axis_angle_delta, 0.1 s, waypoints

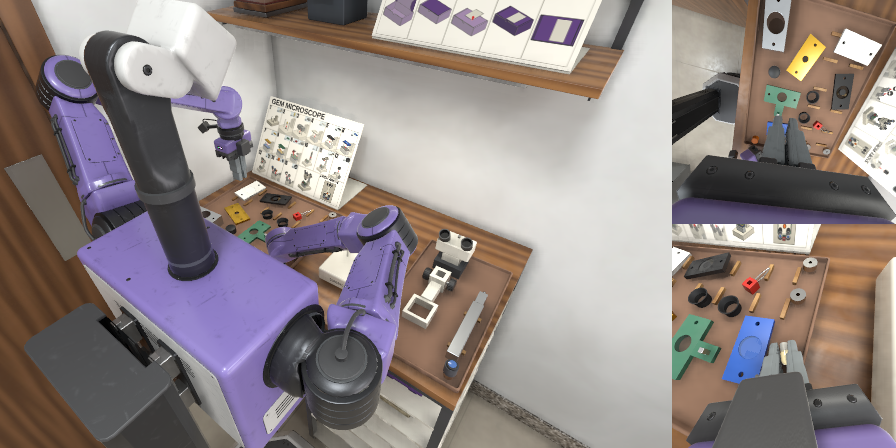R 481 202 25, 66 34 -67, 46 -89 0, 12. L 450 390 222, 0 0 -100, 100 8 0, 8. Base. Camera -131 -387 812, 62 46 -64, 59 -80 0

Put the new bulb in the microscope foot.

right position: 0.0 0.0 3.0; rotation: 0.95 -0.30 -0.02 0.7; gripper: 0.8
left position: -0.1 -0.1 0.1; rotation: -0.31 -0.95 0.01 0.8; gripper: 0.9
base: 0.0 0.0 0.0
